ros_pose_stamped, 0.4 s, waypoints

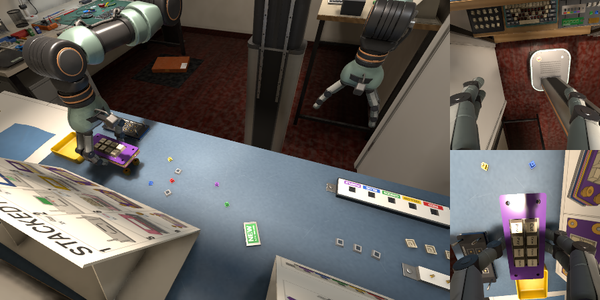R 516 -274 57, 1 0 -100, 100 -4 1, 53, tips 0 -35 145, 12 35 147, -12 35 147. L 173 263 62, -1 -1 -100, -13 -99 1, 126, tips 0 75 145, 12 -74 147, -12 -74 147. Base. Camera 757 152 471, -61 -27 -75, -37 93 -3
right_pose: {position: {x: 0.5164, y: -0.2735, z: 0.0574}, orientation: {x: 0.723, y: 0.691, z: 0.006, w: 0.003}}
right_gripper: {position: 0.0527}
right_thumb: {thumb_x: 0.0000, thumb_y: -0.0351, thumb_z: 0.1453}
right_index: {index_x: 0.0115, index_y: 0.0348, index_z: 0.1466}
right_middle: {middle_x: -0.0115, middle_y: 0.0347, middle_z: 0.1465}
left_pose: {position: {x: 0.1734, y: 0.2633, z: 0.0620}, orientation: {x: 0.998, y: -0.066, z: -0.004, w: 0.004}}
left_gripper: {position: 0.1261}
left_thumb: {thumb_x: 0.0000, thumb_y: 0.0751, thumb_z: 0.1454}
left_index: {index_x: 0.0115, index_y: -0.0741, index_z: 0.1465}
left_middle: {middle_x: -0.0115, middle_y: -0.0741, middle_z: 0.1465}
base: {forward: 0.0000, left: 0.0000, turn_left: 0.000}

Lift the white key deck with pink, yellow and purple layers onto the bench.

right_pose: {position: {x: 0.5186, y: -0.2732, z: 0.0231}, orientation: {x: 0.723, y: 0.691, z: 0.007, w: 0.004}}
right_gripper: {position: 0.0380}
right_thumb: {thumb_x: 0.0000, thumb_y: -0.0218, thumb_z: 0.1425}
right_index: {index_x: 0.0115, index_y: 0.0232, index_z: 0.1447}
right_middle: {middle_x: -0.0115, middle_y: 0.0231, middle_z: 0.1446}
left_pose: {position: {x: 0.1733, y: 0.2632, z: 0.0620}, orientation: {x: 0.998, y: -0.066, z: -0.003, w: 0.003}}
base: {forward: -0.0001, left: 0.0000, turn_left: 0.000}
